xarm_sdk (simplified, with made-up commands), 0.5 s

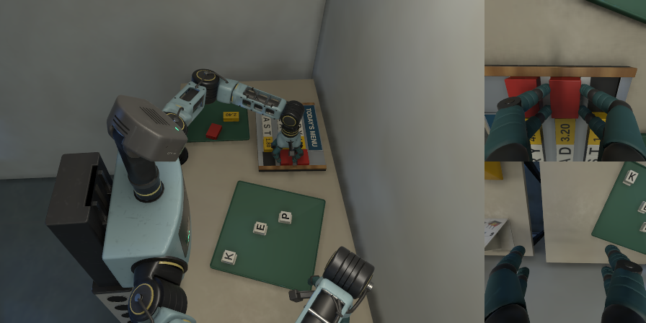R 427 -262 302, 0 0 -100, 0 100 0, 112, tips 19 -66 131, 19 66 131, -19 66 131, -19 -66 131. L 461 369 37, 0 0 -100, -100 6 0, 38, tips 19 27 130, 19 -28 131, -19 -28 131, -19 27 131. Base. Camera 225 -491 1162, 5 60 -80, 100 -8 0
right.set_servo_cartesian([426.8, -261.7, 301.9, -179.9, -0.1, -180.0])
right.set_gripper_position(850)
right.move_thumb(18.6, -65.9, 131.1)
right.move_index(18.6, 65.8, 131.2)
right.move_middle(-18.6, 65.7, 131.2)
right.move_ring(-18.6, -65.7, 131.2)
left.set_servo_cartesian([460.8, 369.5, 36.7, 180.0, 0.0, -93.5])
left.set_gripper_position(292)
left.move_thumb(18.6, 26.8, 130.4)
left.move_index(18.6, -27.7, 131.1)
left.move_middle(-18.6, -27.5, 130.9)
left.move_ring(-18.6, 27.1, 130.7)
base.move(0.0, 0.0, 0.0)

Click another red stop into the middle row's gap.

right.set_servo_cartesian([426.6, -261.9, 301.9, -179.9, -0.1, -180.0])
right.move_thumb(18.6, -65.8, 131.2)
right.move_index(18.6, 65.7, 131.2)
left.set_servo_cartesian([460.5, 369.5, 27.6, 180.0, 0.0, -93.4])
left.set_gripper_position(181)
left.move_thumb(18.6, 15.4, 127.7)
left.move_index(18.6, -9.3, 125.7)
left.move_middle(-18.6, -9.1, 125.5)
left.move_ring(-18.6, 8.9, 125.4)
